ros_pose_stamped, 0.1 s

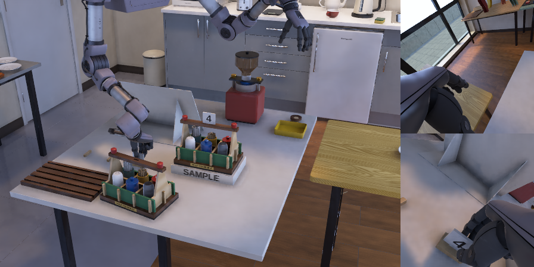R 227 -228 47, 0 -1 -100, -38 92 0, 18, tips 15 31 125, 22 63 125, 5 63 126, -11 40 66, -27 38 59. L 573 328 478, -9 -16 -98, -98 16 7, 96, tips 15 12 123, 26 -105 124, 5 -106 125, -16 -106 122, -40 -102 103. Base. Camera 1552 -1240 966, -62 65 -44, 72 69 -1
right_pose: {position: {x: 0.2268, y: -0.2277, z: 0.0474}, orientation: {x: 0.195, y: -0.981, z: 0.002, w: 0.002}}
right_gripper: {position: 0.0176}
right_thumb: {thumb_x: 0.0146, thumb_y: 0.0306, thumb_z: 0.1248}
right_index: {index_x: 0.0219, index_y: 0.0632, index_z: 0.1254}
right_middle: {middle_x: 0.0050, middle_y: 0.0631, middle_z: 0.1257}
right_ring: {ring_x: -0.0113, ring_y: 0.0400, ring_z: 0.0658}
right_little: {little_x: -0.0271, little_y: 0.0379, little_z: 0.0594}
left_pose: {position: {x: 0.5727, y: 0.3279, z: 0.4775}, orientation: {x: 0.647, y: -0.757, z: 0.030, w: 0.086}}
left_gripper: {position: 0.0960}
left_thumb: {thumb_x: 0.0150, thumb_y: 0.0120, thumb_z: 0.1231}
left_index: {index_x: 0.0259, index_y: -0.1055, index_z: 0.1244}
left_middle: {middle_x: 0.0050, middle_y: -0.1062, middle_z: 0.1253}
left_ring: {ring_x: -0.0161, ring_y: -0.1063, ring_z: 0.1217}
left_little: {little_x: -0.0397, little_y: -0.1020, little_z: 0.1032}
base: {forward: 0.0000, left: 0.0000, turn_left: 0.000}

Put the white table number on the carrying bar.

right_pose: {position: {x: 0.2268, y: -0.2277, z: 0.0404}, orientation: {x: 0.195, y: -0.981, z: 0.003, w: 0.001}}
right_gripper: {position: 0.0175}
right_thumb: {thumb_x: 0.0145, thumb_y: 0.0305, thumb_z: 0.1248}
right_index: {index_x: 0.0218, index_y: 0.0632, index_z: 0.1253}
right_middle: {middle_x: 0.0050, middle_y: 0.0630, middle_z: 0.1257}
right_ring: {ring_x: -0.0113, ring_y: 0.0400, ring_z: 0.0657}
right_little: {little_x: -0.0274, little_y: 0.0378, little_z: 0.0595}
base: {forward: 0.0000, left: -0.0001, turn_left: 0.000}
